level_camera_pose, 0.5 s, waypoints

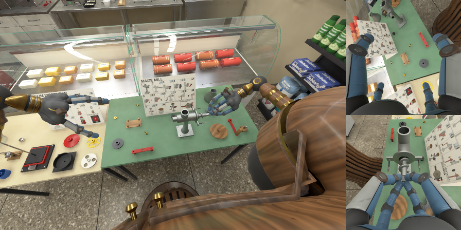R 250 675 495, -72 68 -14, 35 53 77, 12, tips 0 -18 179, 18 0 180, 0 13 179, -14 0 180. L -382 511 350, 55 78 30, 40 7 -91, 195, tips 0 110 179, 110 0 179, 0 -110 179, -110 0 179. Base. Camera 901, 0 82 57, 100 0 0
R563669374428568486535553577012t500500500i500500500m500500500r500500500 L405628337555578530540507409195t500500500i500500500m500500500r500500500 B500500500

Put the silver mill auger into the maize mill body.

R566674374405526483506569573003t500506498i490500497m500494497r507500497
